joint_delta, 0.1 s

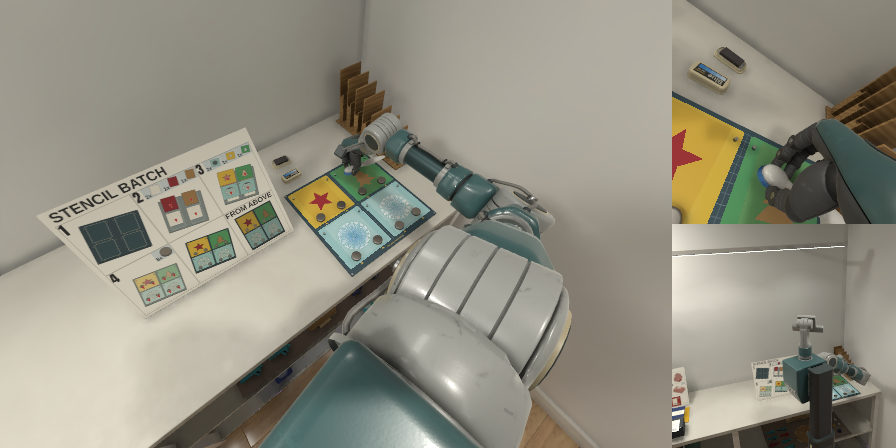R joints -13 56 15 90 46 -54 16, 455 -542 65, 0 -1 -100, 93 -37 0, 15, tips 17 28 124, 24 60 126, 5 57 125, -10 43 56, -22 42 51. Torso joints 764. Base. Head -49 57. Camera 98 -59 672, 36 -41 -84, -76 -66 0

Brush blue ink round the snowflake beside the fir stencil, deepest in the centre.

R678467376433408458570485t503524492i496480492m500495498r500500500l501500501 B500500500
